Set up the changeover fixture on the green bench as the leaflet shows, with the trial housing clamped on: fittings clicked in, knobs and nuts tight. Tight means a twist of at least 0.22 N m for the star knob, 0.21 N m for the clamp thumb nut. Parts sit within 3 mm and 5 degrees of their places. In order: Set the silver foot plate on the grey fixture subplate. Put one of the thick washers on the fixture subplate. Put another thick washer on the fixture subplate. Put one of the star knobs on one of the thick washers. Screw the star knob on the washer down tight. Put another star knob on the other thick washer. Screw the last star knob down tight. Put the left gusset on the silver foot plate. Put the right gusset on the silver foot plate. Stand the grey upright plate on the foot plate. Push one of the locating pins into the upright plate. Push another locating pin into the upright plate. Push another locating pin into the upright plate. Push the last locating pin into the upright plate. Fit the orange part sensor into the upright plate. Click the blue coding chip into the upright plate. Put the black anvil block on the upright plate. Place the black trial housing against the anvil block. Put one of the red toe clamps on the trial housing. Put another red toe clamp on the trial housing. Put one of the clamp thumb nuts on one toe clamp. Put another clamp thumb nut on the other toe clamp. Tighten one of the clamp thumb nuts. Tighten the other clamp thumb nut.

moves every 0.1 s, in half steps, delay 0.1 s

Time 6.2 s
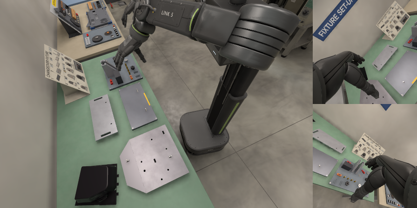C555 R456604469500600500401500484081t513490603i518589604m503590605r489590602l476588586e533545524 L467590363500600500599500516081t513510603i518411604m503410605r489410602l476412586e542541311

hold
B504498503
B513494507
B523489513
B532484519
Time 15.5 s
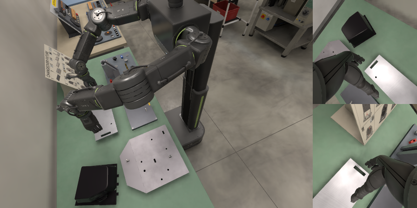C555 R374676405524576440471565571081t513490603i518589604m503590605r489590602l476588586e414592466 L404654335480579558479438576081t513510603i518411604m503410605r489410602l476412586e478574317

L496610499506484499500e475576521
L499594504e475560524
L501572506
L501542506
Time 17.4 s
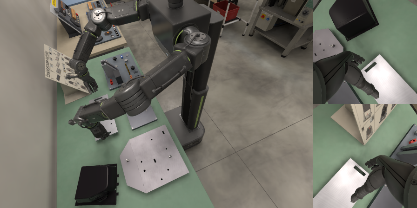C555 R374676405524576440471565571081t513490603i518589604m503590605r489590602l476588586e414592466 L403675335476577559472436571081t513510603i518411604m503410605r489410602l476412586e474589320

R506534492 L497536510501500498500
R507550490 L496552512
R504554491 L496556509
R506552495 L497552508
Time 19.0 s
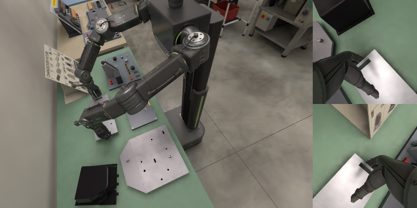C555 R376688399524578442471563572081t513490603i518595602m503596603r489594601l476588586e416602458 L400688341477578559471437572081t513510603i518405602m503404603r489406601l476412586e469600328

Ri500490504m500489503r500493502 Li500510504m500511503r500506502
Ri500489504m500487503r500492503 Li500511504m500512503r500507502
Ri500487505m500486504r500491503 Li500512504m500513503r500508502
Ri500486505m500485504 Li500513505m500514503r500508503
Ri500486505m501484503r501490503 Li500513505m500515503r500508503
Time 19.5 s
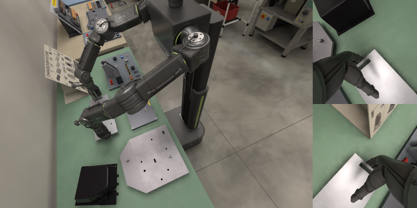C555 R376689399524578442471562572081t513489603i518595602m503596604r489594601l476588586e416602458 L400689341477578558470438572081t513511603i518406602m503405604r489407601l476412586e469600329

Ri500485505m501483503r501490503 Li500514505m501515503r501509503
R510500485i500485505 Li500515505m501516503
R510494485i500485505m501483503r501490502 L498494516m501516503r501509502
R512486484i500485504m501482502 L497486518i500515505m500517503
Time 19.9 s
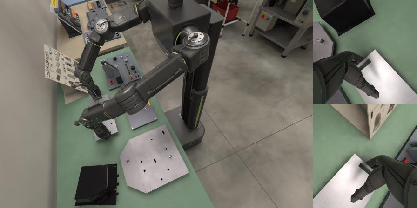C555 R376689400524578443471562573081t513490603i518592603m503593605r489592602l476588586e416601458 L400689340477578558470438573081t513511603i518408603m503407604r490408602l476412586e469600328

R512472484i500484505e498484496 L497472518r500509502e496484499
R512454484m500481502r500490503 L497454518i499516505m500518502e498470496
R521440488i499483505 L507440522i499517505m500519502e506464485
R535434495i499482505m500480502 L521434529m500520502r500510502e514464473
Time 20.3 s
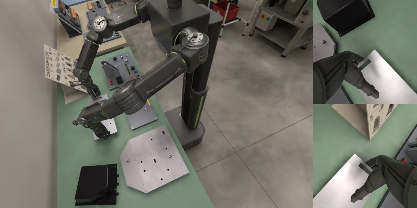C555 R375685399524578442471562573081t513490603i518592603m504593605r490591602l476588586e416599459 L400685340477578558470438572081t513510603i518408603m504406605r490409602l476412586e469597327

R558444504m500479502 L544444538i500518505m500520502e528464461
R581462513i499482505r500489502 L567462547m500521502e533466457
R601480520i499482505m500479501 L587480557508500503500i500518505e540470455
R611490523i499481505m500478501e500488562 L596490561i499519505m500521501e545488454
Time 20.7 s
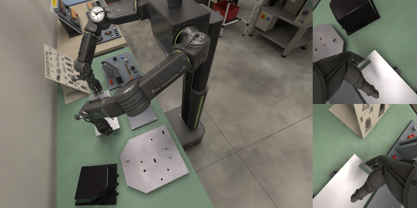C555 R383678403523579442470562573081t513490603i518591604m504592605r490590602l476588586e414589466 L408678343477579557470438573081t513510603i518409603m503407605r489410602l476412586e474589320

R615492525 L600492563m500522501r500510502
R615492525e505510562 L600492563i499520505e548502460
R615492525m500478501e507510559 L598492562m500522501e545508464
R616496526i500481504e510522559 L600494563i500520505m500523501e547520465
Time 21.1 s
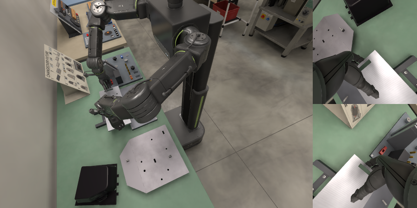C555 R400677410523579443470562573081t513490603i518590604m503591605r489590602l476588586e414586477 L425677350476578557470438573081t513510603i517409604m503408605r489410602l476412586e482586312

R616496523e512526555 L600494563m501523501e545526468
R616496523i500481504m500477501r500491502e515534555 L600494563i500520505e549538469
R611496523e516544553 L595496563i500521505r501509503e550546474
R608498520i499481504e520554551 L590500559m500524501e548550478
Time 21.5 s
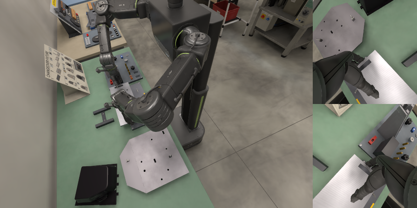C555 R417677417523579443470561573081t513490603i518590604m503591605r489589602l476588586e416589488 L442677357477579557470438573081t513510603i518409604m504408605r489410602l476412586e491589306

R588508514e520558541 L572508554508500503500e536552487
R564520504m500477501r500492502e515554523 L546520542i499522505e522550496
R537522492i500480504e510542510 L521522532m500525501e512542501
R522514486
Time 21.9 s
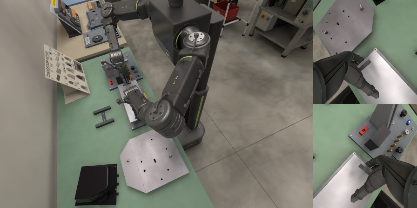C555 R429679422523579443470561573081t513490603i517590604m503591605r489589602l476588586e419597496 L454679362477579557470439573081t513510603i518410604m503408605r490410602l476412586e498596303

Ri500480504m501476501r501492502 L499506522i500523505
Ri500480504 Lm500526500
Ri500481504 Lr500509502
R513496482i500481504 Li499523504m500526500
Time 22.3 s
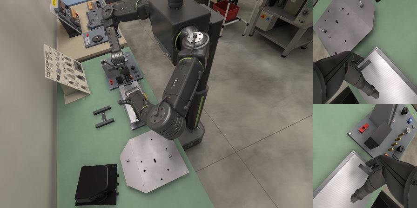C555 R430681422523579443470561573081t513489603i518590604m504591605r490590602l476588586e420600496 L454681362477579557470439573081t513510603i518410604m503409605r490410603l476412586e499599303

Rm500475501
Ri500482504r500493502 Li500524504m501526500
Lm501527500r501509501
Ri500483504
hold
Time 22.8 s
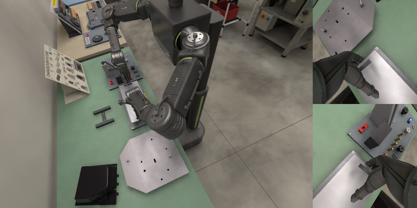C555 R430681422523579443470561573081t513489603i518590604m504591605r490590602l476588586e420600496 L455681362477579557470439573081t513511603i518410604m504409605r490410602l476412586e499599303

Rm500474500 Lr500508502
Ri499484503 Li499525504
Lm500527501
Li499525505m500528501
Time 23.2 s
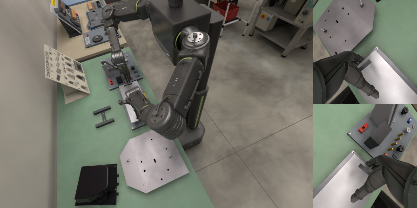C555 R430681422523579443470561573081t513489603i518590604m504591605r490590602l476588586e420600496 L455681362477579557470439573081t513511603i518410604m504409605r490411602l476412586e499599303

Ri500485503
Rm500473500 Lr500508502
Lm500528500r500507502
R511496481493500495500i500486503 L494496523509500501500
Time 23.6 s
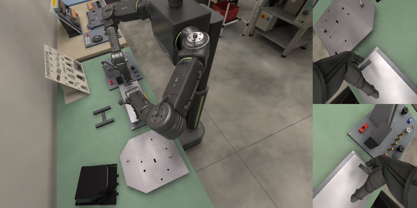C555 R430681422523579443470561573081t513489603i518590604m503591605r489590602l476588586e420600496 L455681362477579557470439573081t513511603i518411604m504410605r490411602l476412586e499599303

R508498481494500491500i500486503 L492498521511500498500i499525504
R507500480496500488500r501493502 L489500522513500492500m500528500
R505502479495500487500i500487503m500472500 L489504522513500492500r500506502
R507504480495500489500i500487503 L491506520i499525504
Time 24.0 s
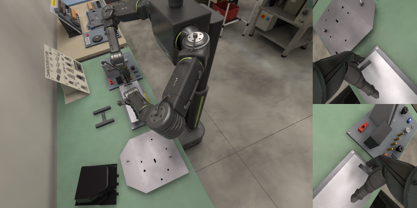C555 R430682422526579445473561574081t513489603i518590604m503591605r490590602l476588586e420600496 L454681362480579558467439572081t513511603i518411604m503410605r490411602l476412586e499599303

R509508480i500487503 L492510521510500500500
R511510481 L495512521r500506501
R512514479i500488503m500471500 L497514522
R511518481i500488503r500493501 L497518522
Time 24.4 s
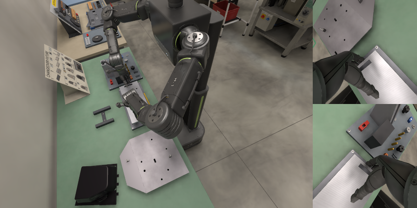C555 R429684422528579446474561575081t513489603i518590604m503591605r490590602l476588586e420601495 L454684362482579559465439571081t513511603i518411604m503410605r490411603l476412586e498600304

R511522481 L494520523
R511522481i500489503 L494522523m500529500r500505501
R511520481 L495522521
R511518481i500489503m500470500 L495518521
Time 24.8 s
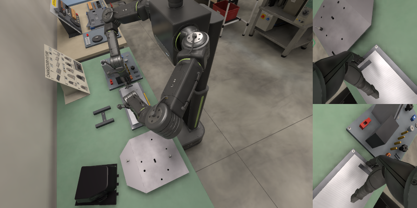C555 R429688422528579446474561575081t513489603i518590604m503591605r489590602l476588586e420603494 L454688362482579559465439571081t513511603i518411604m503410605r489411602l476412586e497602305

Ri500489503
Ri500490503
L494500523r500504501
Ri500490502r500494502
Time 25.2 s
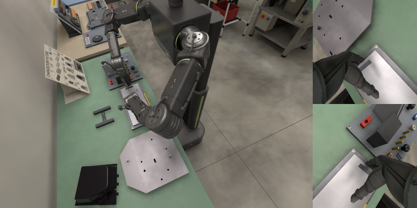C555 R429690422528579446474561575081t513489603i518590604m503590605r489590602l476588586e420604493 L454690362482579559465439571081t513511603i518411604m503410605r489411602l476412586e497604305

R511500481491500496500i500491502m500470500
Lr500503501
Ri500491502
hold
Ri500492502
Ri500492502 Lr500503501
Ri500492502
Lr500502501
Ri500493502
Ri500493502
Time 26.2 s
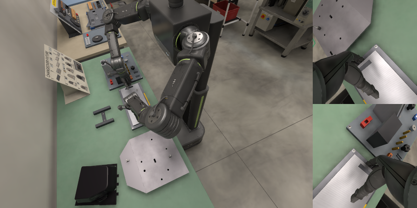C555 R429690422528579446474561575081t513489603i518590604m503590605r489590602l476588586e420604493 L454690362482579559465439571081t513511603i517411604m503410605r489411602l476412586e497604305

R510500490491500499500i500493502r501494502 L498498516510500507500m500528500
R506498499489500502500 L503496507507500510500
R505496511487500505500i500494501r501495501 L510494497505500513500
R502492518487500508500m501473500 L513492489502500514500i500522504r501500500
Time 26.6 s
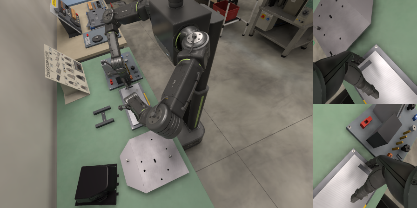C555 R429690423528579446473561575081t513489603i518589604m503589605r490588603l476588586e420604494 L454690362481578559466438571081t513511603i517413605m503412606r489411603l476412586e498604305

R501472520488500506500i500498500e511480537 L513474489502500511500m501522499r500498499e540498482
R500448517492500504500i501501499m501479499r499503499 L511454491501500508500i500514502m501516499
R496426512495498504500i500506498m500485499r499505499 L510436490503500507500i500506500m501511499
R493416510500496503500i500507498m500512501 L511426481504498505500i500485497m500488501
